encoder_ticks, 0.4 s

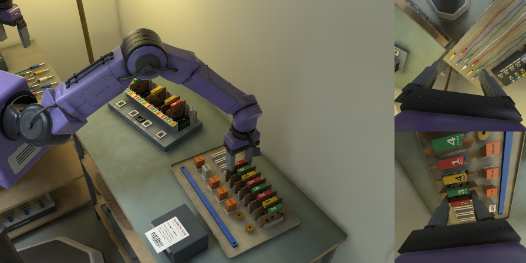R joints 140 38 -38 83 15 -52 -90, 385 -639 85, 0 0 -100, -79 62 0, 55. L joints 137 53 56 114 85 103 -160, 443 216 266, 0 0 -100, 0 100 0, 94. Torso joints 743. Base. Camera -435 -858 1018, 66 29 -69, 40 -91 0
3643,2477,1621,2991,2223,1454,1019,55,3608,2649,2684,3345,3010,3216,224,94,743,0,0,2048

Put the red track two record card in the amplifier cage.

3638,2479,1622,2987,2226,1455,1017,30,3608,2649,2684,3344,3011,3216,223,94,743,0,0,2048
